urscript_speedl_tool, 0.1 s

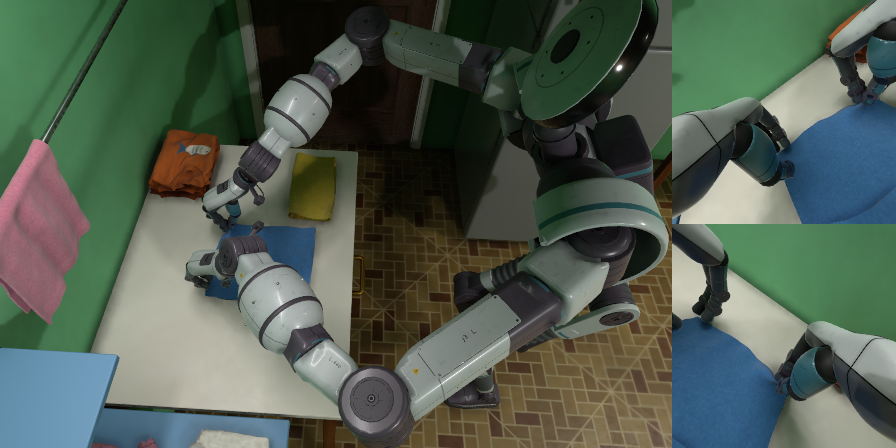R -297 1148 829, -1 100 -5, -100 -2 -6, 0, tips 20 45 154, 29 59 154, 6 60 155. L -296 1136 640, 1 100 6, 98 0 -21, 25, tips 22 -36 153, 30 -81 154, 6 -82 154. Base. Camera 1963, 1 81 59, 100 -1 0

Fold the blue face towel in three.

speedl(in_tool([0.000, 0.000, 0.000, 0.00, 0.00, 0.00]), a=5) # right
rq_move(255) # right
set_thumb([0.000, 0.000, 0.000]) # right
set_index([0.000, 0.000, 0.000]) # right
set_middle([0.000, 0.000, 0.000]) # right
speedl(in_tool([-0.004, -0.003, 0.040, 0.00, 0.00, 0.00]), a=5) # left
rq_move(221) # left
set_thumb([0.001, 0.015, 0.000]) # left
set_index([0.000, 0.000, 0.000]) # left
set_middle([0.000, 0.000, 0.000]) # left
set_base([0.000, 0.000, 0.00])
